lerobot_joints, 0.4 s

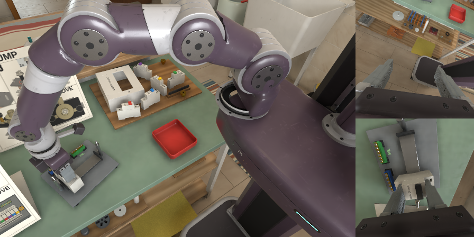R joints 26 63 12 71 -2 34 -43, 493 -402 874, -2 -1 -100, -32 95 0, 44. L joints 35 30 10 132 55 44 16, 315 208 1030, 9 -63 -77, -98 -20 6, 94. Torso joints 805. Base. Camera 430 30 1489, -41 -52 -75, -82 57 5
{"right_j1.pos": 25.8, "right_j2.pos": 63.3, "right_j3.pos": 12.4, "right_j4.pos": 70.7, "right_j5.pos": -1.7, "right_j6.pos": 34.0, "right_j7.pos": -43.3, "right_grip.pos": 47, "left_j1.pos": 34.5, "left_j2.pos": 29.9, "left_j3.pos": 9.9, "left_j4.pos": 131.5, "left_j5.pos": 55.0, "left_j6.pos": 43.9, "left_j7.pos": 16.0, "left_grip.pos": 100, "t1.pos": 805.3, "forward.pos": 0.0, "left.pos": 0.0, "turn_left.pos": 0.0}

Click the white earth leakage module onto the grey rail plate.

{"right_j1.pos": 25.7, "right_j2.pos": 63.7, "right_j3.pos": 12.2, "right_j4.pos": 70.2, "right_j5.pos": -2.3, "right_j6.pos": 34.6, "right_j7.pos": -42.6, "right_grip.pos": 59, "left_j1.pos": 34.5, "left_j2.pos": 30.1, "left_j3.pos": 9.9, "left_j4.pos": 131.4, "left_j5.pos": 55.1, "left_j6.pos": 43.9, "left_j7.pos": 16.1, "left_grip.pos": 100, "t1.pos": 805.5, "forward.pos": 0.0, "left.pos": 0.0, "turn_left.pos": 0.0}
